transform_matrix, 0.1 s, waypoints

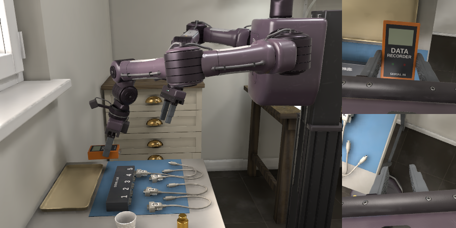R 446 -38 140, 29 19 -94, 54 -84 0, 37. L 627 136 83, 33 5 -94, 15 -99 0, 59. Base. Camera 315 1088 505, 9 -95 -29, -100 -9 -1
right matrix: 0.787 0.544 0.290 0.446 0.511 -0.839 0.188 -0.038 0.345 0.000 -0.939 0.140; gripper: 0.037
left matrix: 0.931 0.154 0.330 0.627 0.144 -0.988 0.054 0.136 0.334 -0.003 -0.942 0.083; gripper: 0.059
base: 0.000 0.000 0.000

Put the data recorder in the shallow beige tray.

right matrix: 0.790 0.541 0.289 0.446 0.509 -0.841 0.184 -0.038 0.343 0.001 -0.939 0.140
left matrix: 0.927 0.158 0.339 0.684 0.147 -0.987 0.057 0.172 0.344 -0.003 -0.939 0.077; gripper: 0.049
base: 0.000 0.000 -0.001
